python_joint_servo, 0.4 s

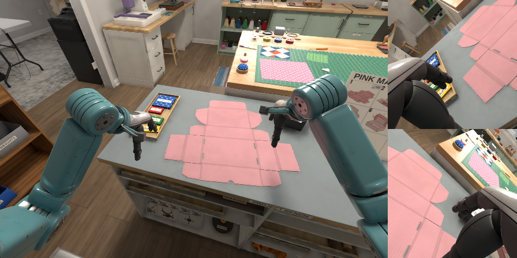R joints 55 13 -37 96 18 -98 38, 576 -111 1001, 0 0 -100, 100 0 0, 96, tips 15 -12 123, 21 106 124, 4 106 125. L joints 23 29 -7 135 25 -108 29, 432 262 984, -1 -3 -100, -100 -6 1, 96, tips 15 12 123, 21 -106 124, 4 -106 125. Torso joints 330. Base. Head 16 45. Camera 138 23 1388, 68 20 -71, 28 -96 0
right.servo_j([0.964, 0.229, -0.651, 1.681, 0.310, -1.707, 0.664])
right.gripper.move(0.096)
right.move_thumb(0.015, -0.012, 0.123)
right.move_index(0.021, 0.106, 0.124)
right.move_middle(0.004, 0.106, 0.125)
left.servo_j([0.398, 0.504, -0.119, 2.353, 0.433, -1.887, 0.508])
left.gripper.move(0.096)
left.move_thumb(0.015, 0.012, 0.123)
left.move_index(0.021, -0.106, 0.124)
left.move_middle(0.004, -0.106, 0.125)
torso.move(0.330)
base.move(0.000, 0.000, 0.000)
head.move(0.284, 0.787)

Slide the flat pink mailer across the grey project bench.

right.servo_j([0.965, 0.229, -0.650, 1.682, 0.312, -1.709, 0.664])
left.servo_j([0.596, 0.352, -0.177, 1.989, 0.294, -1.805, 0.447])
torso.move(0.329)
